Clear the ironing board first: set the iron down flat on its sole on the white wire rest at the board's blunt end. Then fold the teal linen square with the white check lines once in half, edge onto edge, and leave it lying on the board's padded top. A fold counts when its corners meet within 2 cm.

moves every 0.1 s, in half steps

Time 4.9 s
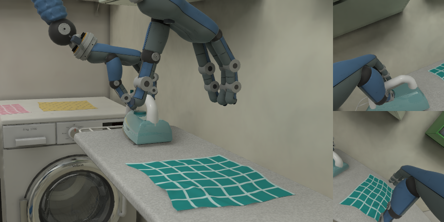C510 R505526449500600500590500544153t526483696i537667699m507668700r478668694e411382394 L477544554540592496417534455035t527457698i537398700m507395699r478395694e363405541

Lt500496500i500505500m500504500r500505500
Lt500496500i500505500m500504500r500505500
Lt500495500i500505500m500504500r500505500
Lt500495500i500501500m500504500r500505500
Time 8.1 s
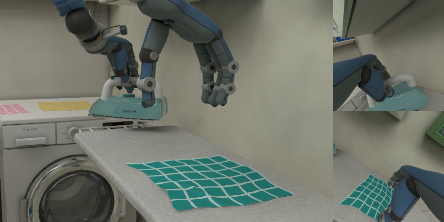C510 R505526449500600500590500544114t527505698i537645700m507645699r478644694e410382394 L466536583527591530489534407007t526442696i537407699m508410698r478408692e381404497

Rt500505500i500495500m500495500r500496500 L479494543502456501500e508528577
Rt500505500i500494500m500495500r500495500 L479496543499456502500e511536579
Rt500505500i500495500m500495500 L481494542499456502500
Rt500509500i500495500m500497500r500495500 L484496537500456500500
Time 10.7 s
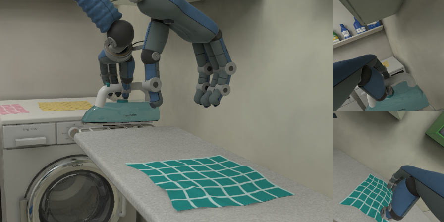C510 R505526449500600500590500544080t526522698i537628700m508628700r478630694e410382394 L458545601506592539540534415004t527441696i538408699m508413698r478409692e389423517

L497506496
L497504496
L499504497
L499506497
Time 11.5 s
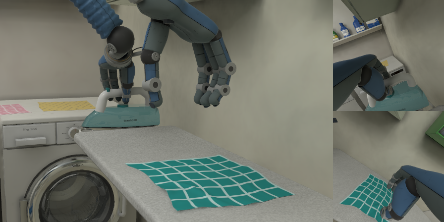C510 R505526449500600500590500544080t526522698i537628700m508628700r478630694e410382394 L458549601506592539540534415004t527440696i538408699m508413698r478409692e390426518

hold
hold
hold
hold
Lt505473490i498521492m500501499r500504499
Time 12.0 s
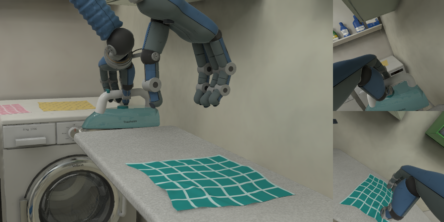C510 R505526449500600500590500544080t526522698i537628700m508628700r478630694e410382394 L458550601506592539540534415004t527440696i538408699m508413698r478409692e390427518

L497494496
L497496496
L497498496e508512498
L497498496501500498500
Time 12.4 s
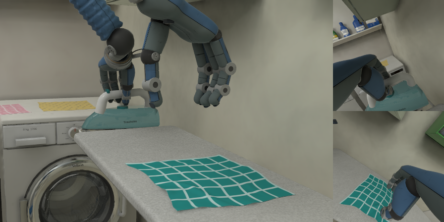C510 R505526449500600500590500544080t526522698i537628700m508628700r478630694e410382394 L458550601506592539540534415004t527440696i536408699m508413698r478410692e391427518

hold
hold
hold
hold
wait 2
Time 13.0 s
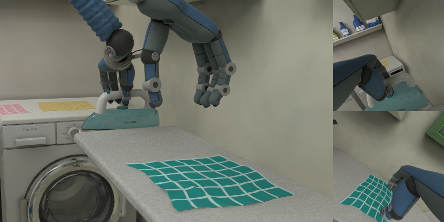C510 R505526449500600500590500544080t526522698i537628700m508628700r478630694e410382394 L458551601506592540540534415004t526440696i536408699m508413698r478411692e391427517

L499496497500498500500
L499498497
hold
hold
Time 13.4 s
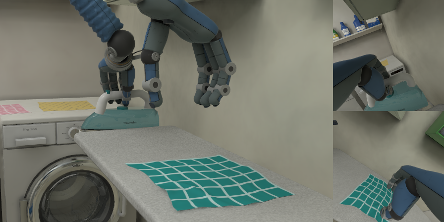C510 R505526449500600500590500544080t526522698i537628700m508628700r478630694e410382394 L458551601506592540541534415003t527440696i536408699m508413698r478411692e391428517

L497494496
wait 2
L497496496
L496498498500502500500i500522492r500503499
L496500498
Lt505474491i500524491m500502500
Lm500505498
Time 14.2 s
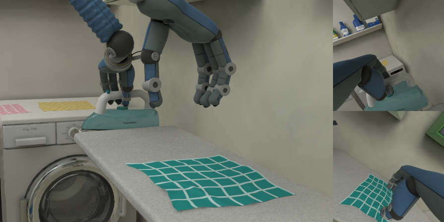C510 R505526449500600500590500544080t526522698i537628700m508628700r478630694e410382394 L458552601506592540540534415001t527438696i536409699m508414697r478412692e391428517

hold
hold
hold
hold
L499496497
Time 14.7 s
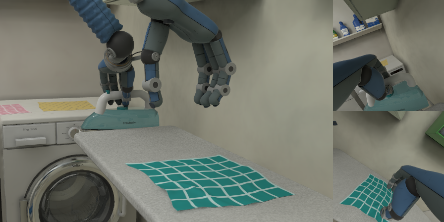C510 R505526449500600500590500544080t526522698i537628700m508628700r478630694e410382394 L458552601506592540540534415000t528438696i536410699m507417696r478413691e391428517

L499498497
hold
L497498496t503475490
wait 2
L497492496t503477491
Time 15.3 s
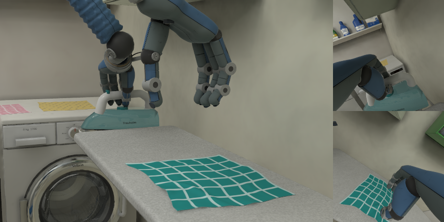C510 R505526449500600500590500544080t526522698i537628700m508628700r478630694e410382394 L458553601506592540540534415000t528436695i536410699m508417696r478413691e391429517

hold
hold
L498492499
Rt500502500i500498500m500498500r500498500 L498498499t502480492i500520492
Rt500505500i500495500m500495500r500495500 Lt501491497i500509497
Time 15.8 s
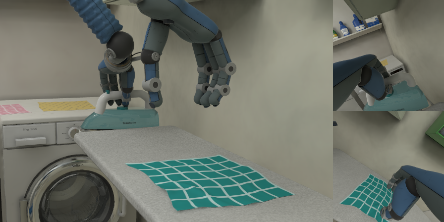C510 R505526449500600500590500544080t526522698i537628700m508627700r479629694e410382394 L458553601506592540540534415000t527436695i536411699m508417696r478413691e391429517

Ri500495500m500495500 L498498499t500501500i499500500m500499500r500499500
R499500497t500505500i500494500m499494500r499495500 Lt500502500i499498500m500498500r500498500
Rt500504500r499495500 Lt500503500i500498500m500496500r500497500
Rt501505499i500497499m500498499r500496500 Lt500504500i500497499m500496500r500496500
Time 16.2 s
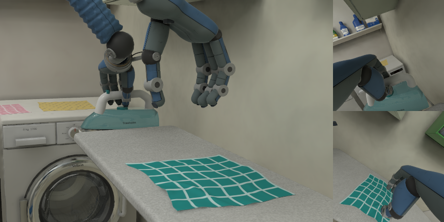C510 R505526448500600500590500544067t526528698i537621700m507621700r478623694e410382394 L458552601506592540540534415002t527439695i536408699m507415696r478411691e391429518

Rt500500499i500499500r500499500 Lt500512501i501490500m500485502r500488501
Rt500501500r500499500 Lt500520502i501483500m500479502r500486501
Lt500523503i501486501m500483503r500486502
Rm500500501 Lt500522503i500494501r500491501
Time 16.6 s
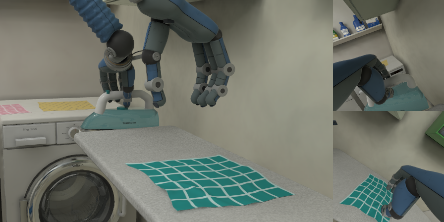C510 R505526448500600500590500544065t526529698i536620700m507620699r478621694e410382394 L458551601506591540540534415032t527451696i537392699m507395698r478396693e391428517

Rt500501500i500497500r500498500 Lt499520502m500497501
Rt500505500i500494500m500491501r500495500 L497500489t499518501i500494500m500492500r500491500
Rm500495500r500495500 L495472484t500502500
Rt500505500i500494500m500494500r500495500 L497444464500502500500t500496500
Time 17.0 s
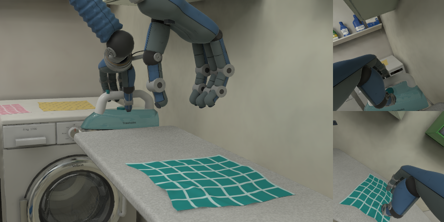C510 R505526448500600500590500544055t527533698i536615700m507614700r478617694e410382394 L458551600506592540540534415059t526472698i537387700m507387699r478386693e391427517

Rt500504500m500497500r500495500 L502428446499504502500t500493500
Rt500504500 L513440430497514505500
Rt500501500i501498500 L526466419495526509500e489460462
Rt500506499i500496499m500497499 L538490407492536510500e493468459
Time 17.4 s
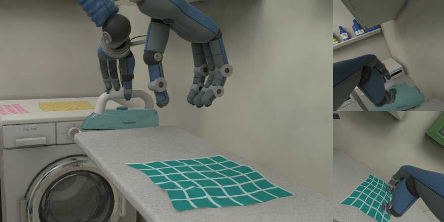C510 R505526448500600500590500544048t527537698i536611700m507612700r478612694e411382394 L459541592507592539535534413054t527465698i537385699m507385699r478382694e387417511

Rt500502500i500499500m500499500 L543502396492540511500e495476459
Ri500501500 L547502394492540511500e491478475
L549502390492542511500t500498500i500501500m500501500r500501500e488482500
L548502392491542509500m499500500r500504500e489484508
